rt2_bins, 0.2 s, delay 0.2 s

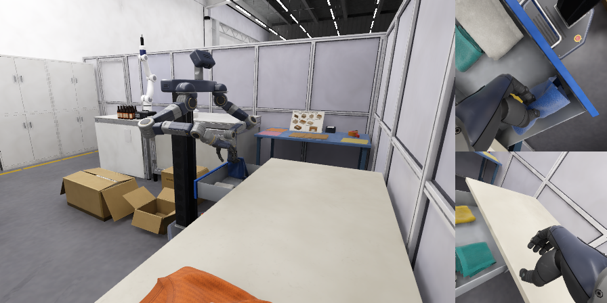R 406 -285 964, 14 24 -96, 75 60 26, 44, tips 15 17 124, 21 77 125, 4 76 125, -12 77 122, -27 79 109. L 237 163 812, 3 81 -59, -6 59 80, 2, tips 15 -33 125, 21 -51 124, 7 -51 126, -12 -47 122, -28 -49 109. Base. Camera 1019 -1448 1346, -45 86 -25, 88 47 1

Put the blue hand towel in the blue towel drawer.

0 128 128 128 128 128 128 138 128 128 128 128 128 128 128 128 128 128 128 128 128 128 128 128 114 115 129 127 128 255 128 128 128 128 128 128 128 128 128 128 128 128 128 128 128 128 128 128
